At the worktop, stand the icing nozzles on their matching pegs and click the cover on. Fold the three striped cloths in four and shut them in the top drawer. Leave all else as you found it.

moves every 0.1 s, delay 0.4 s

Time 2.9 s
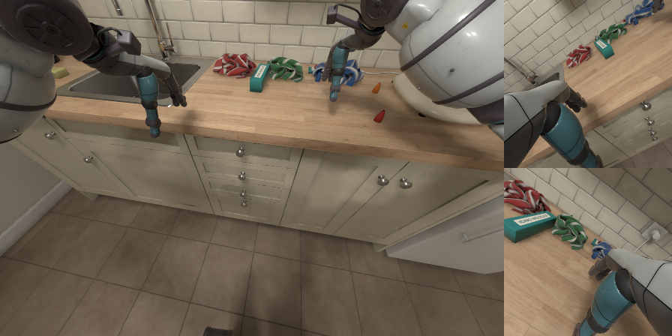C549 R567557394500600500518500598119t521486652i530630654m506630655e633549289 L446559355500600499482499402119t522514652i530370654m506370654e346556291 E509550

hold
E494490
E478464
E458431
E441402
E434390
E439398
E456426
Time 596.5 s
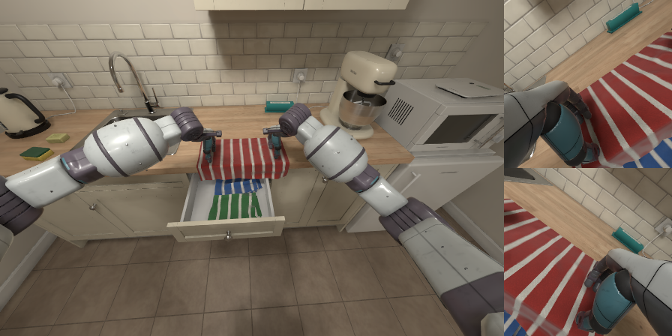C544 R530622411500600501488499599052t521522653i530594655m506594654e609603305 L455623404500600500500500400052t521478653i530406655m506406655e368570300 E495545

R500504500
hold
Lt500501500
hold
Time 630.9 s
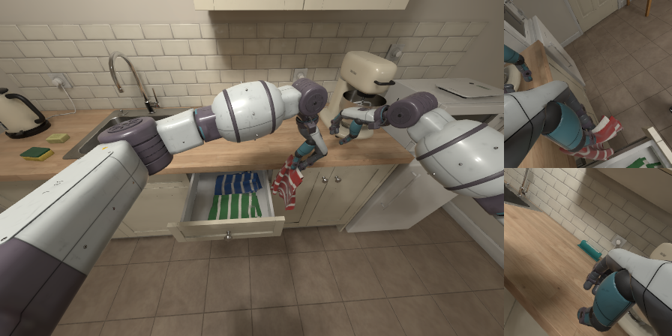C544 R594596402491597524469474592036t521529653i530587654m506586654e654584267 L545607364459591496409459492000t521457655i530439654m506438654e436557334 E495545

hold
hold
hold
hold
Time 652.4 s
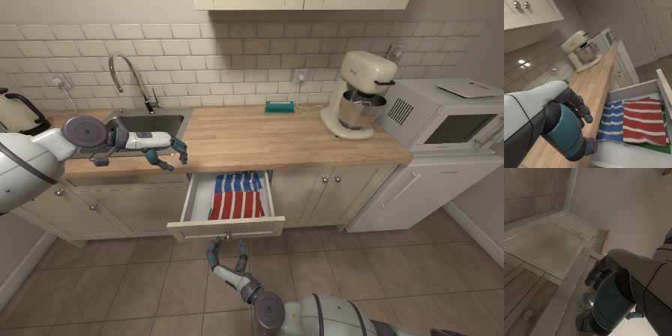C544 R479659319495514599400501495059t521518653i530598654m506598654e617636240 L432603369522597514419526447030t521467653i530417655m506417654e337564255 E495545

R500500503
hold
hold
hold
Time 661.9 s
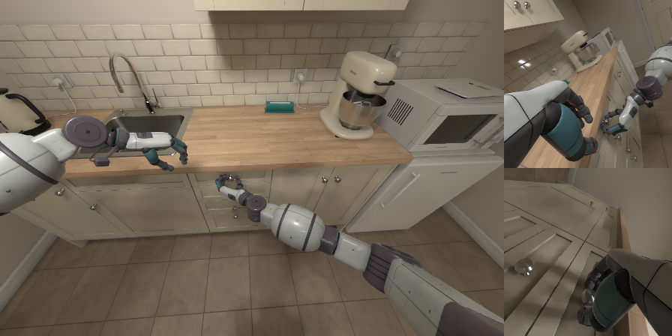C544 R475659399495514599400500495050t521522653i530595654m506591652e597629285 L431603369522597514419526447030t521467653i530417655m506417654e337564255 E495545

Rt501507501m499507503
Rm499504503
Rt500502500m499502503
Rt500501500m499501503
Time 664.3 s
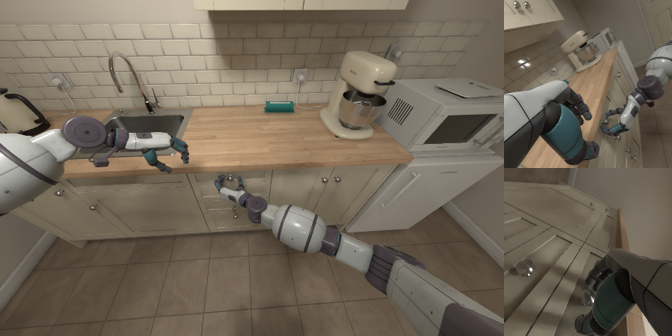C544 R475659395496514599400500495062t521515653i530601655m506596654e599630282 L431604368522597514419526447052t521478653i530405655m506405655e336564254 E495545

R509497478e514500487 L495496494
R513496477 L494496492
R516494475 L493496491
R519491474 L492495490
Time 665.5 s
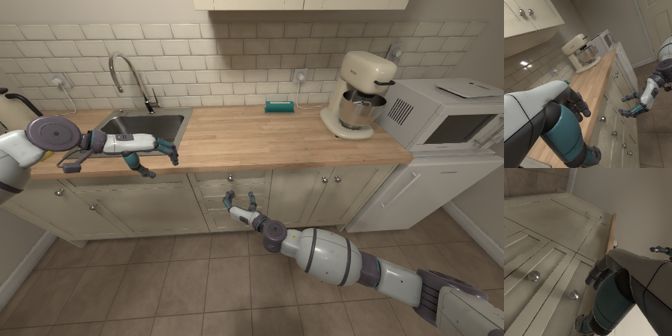C544 R492652366497514599400500497064t521516653i530601655m506600654e623624265 L423598358522597514419526447063t521484653i530400655m506400655e331556242 E495545

hold
hold
hold
hold
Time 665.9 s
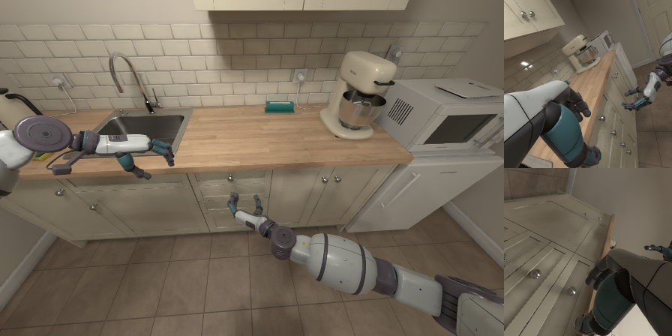C544 R495651362497514599400500497064t521516653i530601655m506600654e625623263 L421597357522597514419526447063t521484653i530400655m506400655e331555240 E495545

hold
hold
hold
hold
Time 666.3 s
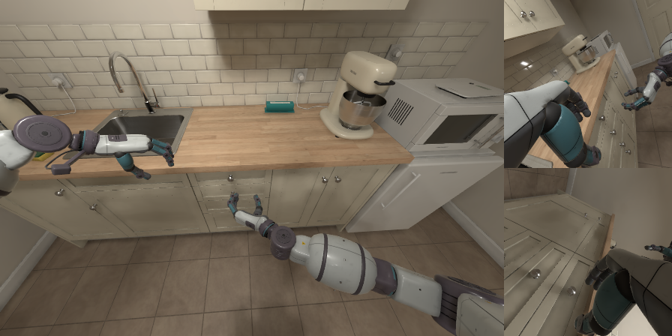C544 R495651362497514599400500497064t521516653i530601655m506600654e625623263 L421597357522597514419526447063t521484653i530400655m506400655e331555240 E495545

hold
hold
hold
hold
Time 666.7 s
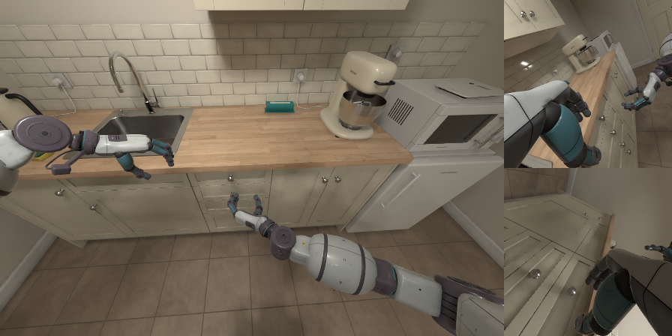C544 R495651362497514599400500497064t521516653i530601655m506600654e625623263 L421597357522597514419526447063t521484653i530400655m506400655e331555240 E495545

done
